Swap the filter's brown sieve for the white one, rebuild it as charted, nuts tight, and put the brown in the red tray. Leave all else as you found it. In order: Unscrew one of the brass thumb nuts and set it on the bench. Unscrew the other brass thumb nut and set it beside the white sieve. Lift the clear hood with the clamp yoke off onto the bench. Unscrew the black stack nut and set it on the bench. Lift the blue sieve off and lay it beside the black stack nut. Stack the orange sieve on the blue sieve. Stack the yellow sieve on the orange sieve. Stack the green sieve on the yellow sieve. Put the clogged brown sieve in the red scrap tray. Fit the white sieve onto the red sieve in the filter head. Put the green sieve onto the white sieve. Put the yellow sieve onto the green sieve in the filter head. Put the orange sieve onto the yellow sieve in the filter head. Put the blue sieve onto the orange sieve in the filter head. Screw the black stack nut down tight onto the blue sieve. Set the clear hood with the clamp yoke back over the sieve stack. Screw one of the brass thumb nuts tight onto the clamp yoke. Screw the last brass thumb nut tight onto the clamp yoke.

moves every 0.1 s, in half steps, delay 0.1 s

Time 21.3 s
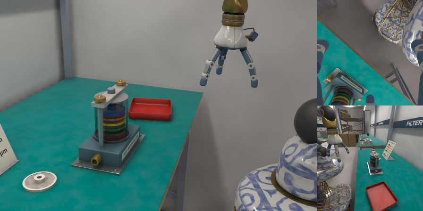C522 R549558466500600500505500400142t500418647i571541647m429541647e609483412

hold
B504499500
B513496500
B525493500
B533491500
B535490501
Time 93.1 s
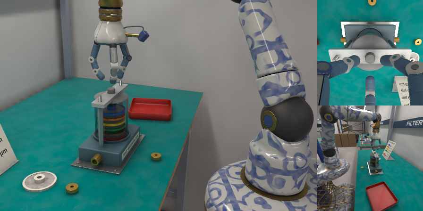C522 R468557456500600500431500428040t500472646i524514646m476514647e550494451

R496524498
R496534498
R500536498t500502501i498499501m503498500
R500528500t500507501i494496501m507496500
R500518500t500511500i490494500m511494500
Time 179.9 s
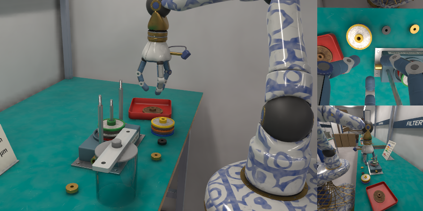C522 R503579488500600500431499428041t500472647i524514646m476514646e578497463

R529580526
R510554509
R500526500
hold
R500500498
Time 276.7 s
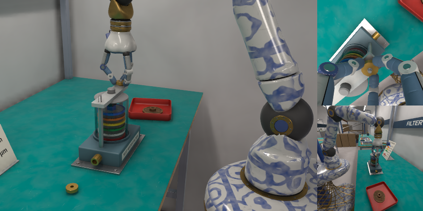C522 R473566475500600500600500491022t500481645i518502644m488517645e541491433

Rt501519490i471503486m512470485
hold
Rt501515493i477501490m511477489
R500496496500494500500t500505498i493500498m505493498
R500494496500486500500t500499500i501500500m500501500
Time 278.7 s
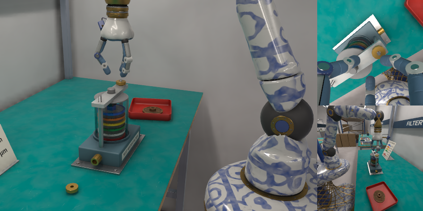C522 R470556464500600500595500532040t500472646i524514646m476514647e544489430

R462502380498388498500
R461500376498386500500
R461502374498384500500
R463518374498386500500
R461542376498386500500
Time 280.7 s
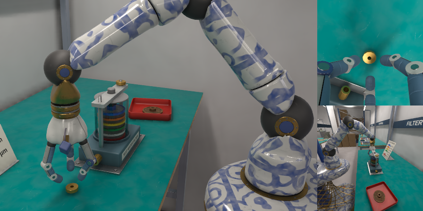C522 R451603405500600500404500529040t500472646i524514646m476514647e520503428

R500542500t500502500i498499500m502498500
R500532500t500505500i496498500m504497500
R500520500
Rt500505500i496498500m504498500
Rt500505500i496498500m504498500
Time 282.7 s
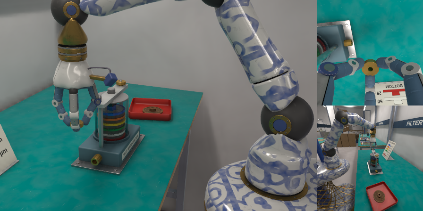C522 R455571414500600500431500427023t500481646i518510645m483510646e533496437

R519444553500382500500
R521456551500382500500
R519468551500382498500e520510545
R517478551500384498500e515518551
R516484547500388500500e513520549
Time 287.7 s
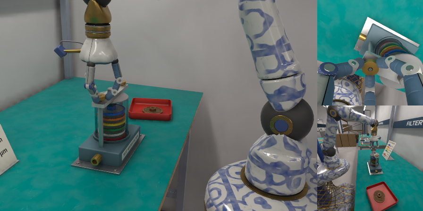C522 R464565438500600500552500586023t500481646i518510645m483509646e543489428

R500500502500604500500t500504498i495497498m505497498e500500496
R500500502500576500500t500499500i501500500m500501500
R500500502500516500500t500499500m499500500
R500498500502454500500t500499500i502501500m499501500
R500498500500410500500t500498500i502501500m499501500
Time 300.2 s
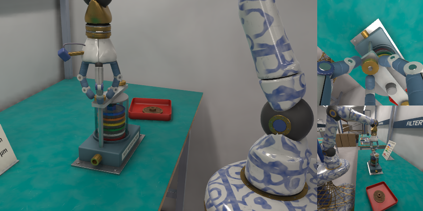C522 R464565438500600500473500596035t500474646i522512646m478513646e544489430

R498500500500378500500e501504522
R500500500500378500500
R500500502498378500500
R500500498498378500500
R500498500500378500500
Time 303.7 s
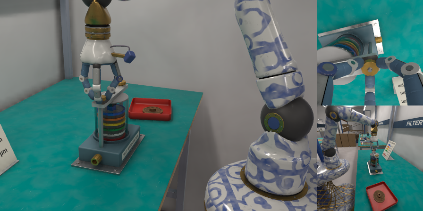C522 R463566438500600500411500455024t500480645i517510645m483510645e544491440

R502498500502622500500e501494482
R502498500500622500500
R502498500500624500500
R500498500502622500500
R500498500502622500500
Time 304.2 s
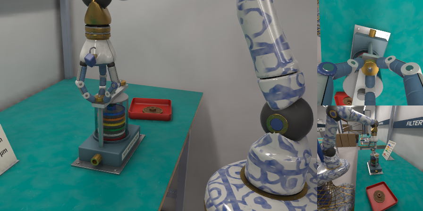C522 R464566438500600500421500561024t500480645i517510645m483510645e544490434

R502498500500622500500
R502498500500624500500
R500498500502622500500e501498490
R500498500502622500500
R500498500502622500500
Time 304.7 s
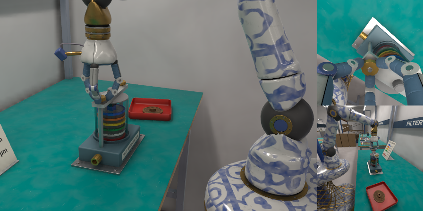C522 R464566438500600500520500598024t500480645i517510645m483510645e543489430

R500498500502618500500t500510495i487493493m513493493
R500498500500604500500t500503499i495497498m505497498
R500498500500578500500t500499500i501500500m499500500
R500496500500516500500t500499500m499500500
R500496500500456500500t500498500i501501500m499501500
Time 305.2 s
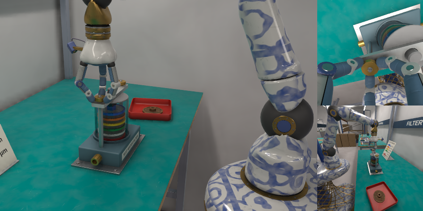C522 R464566438500600500588500548027t500478646i519510646m481511646e543488426

R500498500500410500500t500498500i501501500m499501500
R500500500500386500500i502501500e505502516
R500500500500380500500
R500498500498378500500m499501500
R500498500498376500500t500499500i502501500m498501500
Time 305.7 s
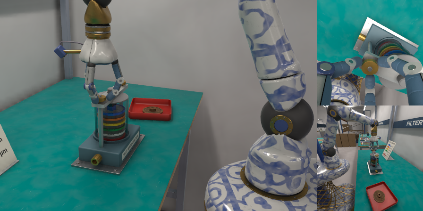C522 R464565438500600500518500598031t500476646i521512646m480511646e543489429

R500500500498378500500t500498500m497502500
R500500500500378500500t500498501i502502501e503504520
R500500500500376500500t500498501
R500498502500378500500
R500500500498378500500
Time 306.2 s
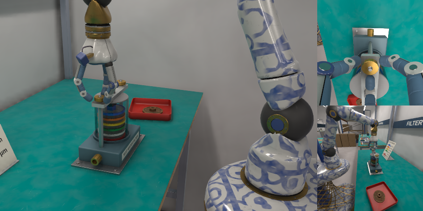C522 R464565438500600500419500559037t500474647i523513647m477513646e544489433

R500500500498378500500
R500500500500378500500e501508526
R500500500500378500500
R500500500500378498500
R500498500500376498500
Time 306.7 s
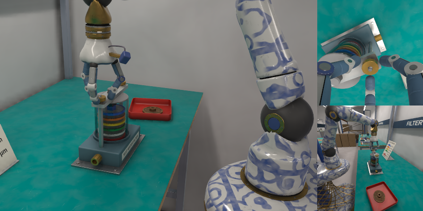C522 R464565438500600500418500443037t500473647i523513647m477513646e544491440

R500500500498378500500
R500500500498378500500e500514534
R500500498500378500500
R500500500500380500500
R500500500500378500500e496520540
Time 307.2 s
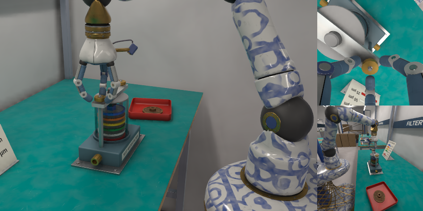C522 R463565438500600500504500400037t500473647i523513647m477513646e544494446

R500500500498376500500
R500502500498382500500t500503500i498498500m501499501
R500502500500398500500t500505500i496497500m503498501
R500500500500418500500t500505500i496497500m504498500
R500500500500452500500t500505500i495498500m505497500
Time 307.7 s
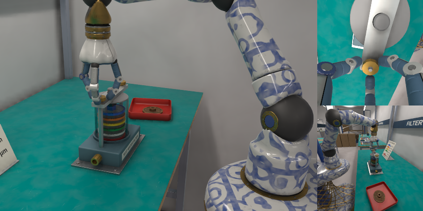C522 R463566438500600500588500452032t500477647i521512647m478513647e543500456

Rt500502499i498499499m503498499
Rt500507497i491495496m509495496
Rt500511495i486491493m514492493
R500500500500506500500t500513494i484490491m516491491
R500500500500530500500t500513494i483489490m517490491
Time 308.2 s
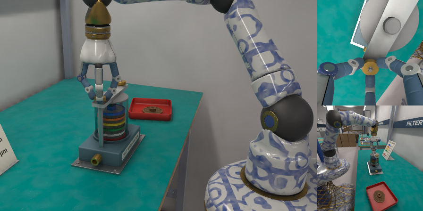C522 R464566438500600500594500465024t500480646i518510646m483510646e543501458

R500498500500558500500t500513494i482490490e503490484
R502498498500586500500
R502500500500606500500
R500498500502612500500t500516492i480489488m518489489
R500498500500612500500t500518491i478488486m521487487
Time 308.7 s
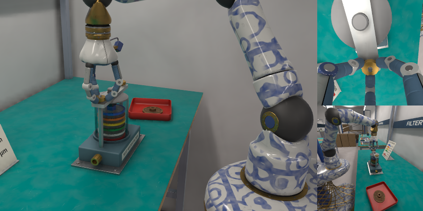C522 R464566438500600500549500413023t500480646i517509646m483510646e544497452

R500498500500614500500t500519490i475486484m523486485e502482470
R502498500500614500500
R500498500500614500500
R500498498502614500500
R500498500502614500500
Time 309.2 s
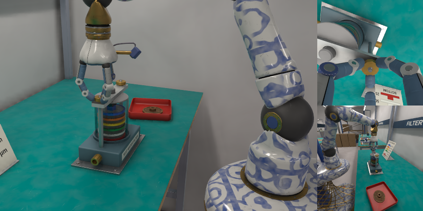C522 R464566438500600500450500414023t500481646i517509646m483510645e544493443

R500498500500614500500e499494480
R500498500500614500500
R500498500500614500500
R500498500500616500500
R500498500500614500500
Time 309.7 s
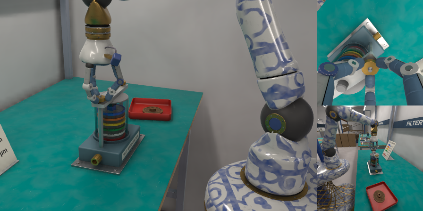C522 R464566438500600500401500512023t500481646i517509646m483510645e544490436

R500498500502612500500
R500498500502614500500e501496486
R500498500502614500500
R502498500500616500500
R502498500500614500500
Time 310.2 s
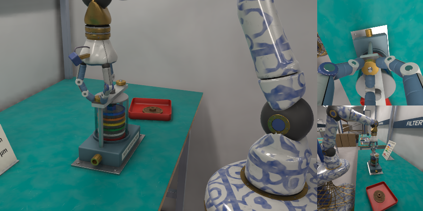C522 R464566438500600500450500587023t500481646i517509646m483510645e543489432

R500498500502614500500
R500498500502614500500
R502498500502614500500e500498492
R500498500500614500500t500514494i481492490m515488491
R500498500500612500500t500513494i481493491m513487492
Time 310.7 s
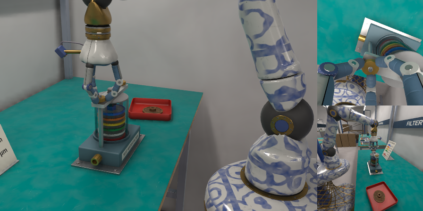C522 R464566438500600500558500581023t500481646i519507646m485512645e543489428

R500498500502598500500t500516493i477494489m515484490
R502498500502582500500t500518491i474495487m516480487
R502498498500574500500t500520490i472498486m517476485
R502498500500566500500i471501486m516474485
R502498500500542500500i469503486
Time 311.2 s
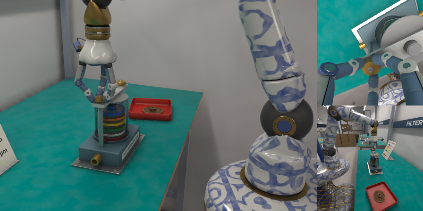C522 R463566438500600500597500524023t500481646i519500645m486515645e543488426

Ri472504487m515473484
Rt501519490i472505488m514471485
Rt501519490i472507488m513470485
R502498496t501514493i479502491m513477489
R502496496500492500500t500505498i493500498m505493497
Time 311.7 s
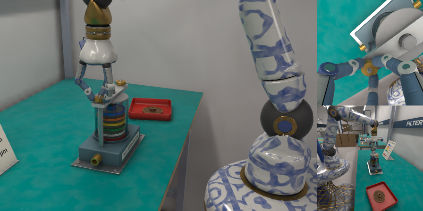C522 R463566439500600500599500512022t500481646i517503645m486515646e543488425

R502496496500486500500t500499500i501499500m500501500
R502496496500490500500t500499500i501500500m499501500
R502494496t500501499i499499499m500500499
R500488498t500501499i499500499m500500499
R502478498500498500500t500498499i501502499m497502500
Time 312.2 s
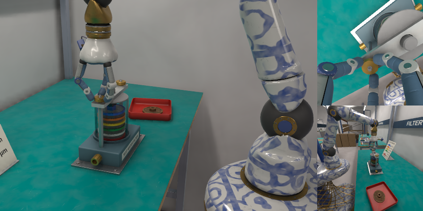C522 R464565438500600500598500518027t500479646i521502645m486516645e543488425

R506458498t500490500i508509500m489503501
R516438497t500484501i513514502m484504502
R547428490t500481501i516516502m481505501
R571430484m486503500
R557446487t500493500i507507500
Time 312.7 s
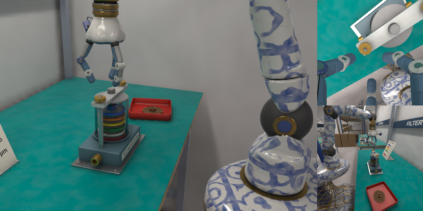C522 R470551436499600500598501519059t500461647i533516647m469521647e549486423

R526464495
R504484500i501502500
R500494500m499500500
hold
hold
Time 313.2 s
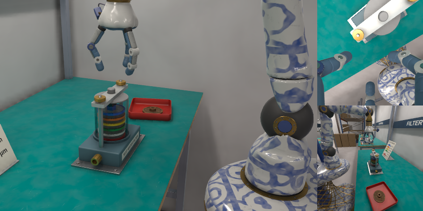C522 R476544435499600500598501519070t500457647i537521647m463521646e556483420

hold
hold
hold
hold
hold
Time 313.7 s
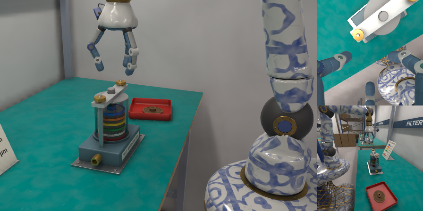C522 R476544435500600500598500519070t500457647i537521647m463521646e556483420

hold
hold
hold
hold
hold
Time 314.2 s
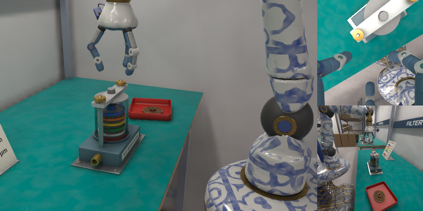C522 R476544435500600500598500519070t500457647i537521647m463521646e556483420

done
